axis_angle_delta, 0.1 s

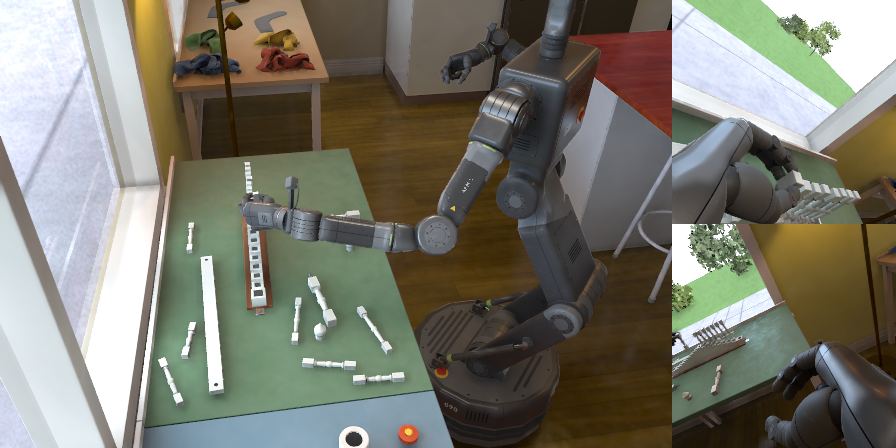R 371 -293 1077, -22 84 -50, 97 25 0, 24, tips 15 27 124, 24 66 125, 6 66 125, -10 40 66, -22 39 59. L 515 560 1010, 70 -67 -23, -68 -73 6, 10, tips 15 -34 124, 24 -59 126, 6 -59 125, -10 -42 56, -22 -42 51. Base. Camera -414 1511 1893, 46 -66 -59, -82 -58 0

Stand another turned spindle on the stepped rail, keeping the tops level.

right position: 0.0 0.0 0.0; rotation: 0.54 0.82 0.21 0.1; gripper: 2.4; thumb: 0.1 -0.1 0.0; index: 0.0 0.0 0.0; middle: 0.0 0.0 0.0; ring: 0.0 0.0 0.0; little: 0.0 0.0 -0.1
left position: 2.9 -0.4 -0.4; rotation: -0.42 -0.86 -0.29 8.7; gripper: 0.0; thumb: 0.2 -1.9 -0.7; index: -0.2 1.0 -0.4; middle: 0.0 1.0 -0.4; ring: 0.0 0.0 0.0; little: 0.0 0.0 0.0
base: 0.0 0.0 0.0
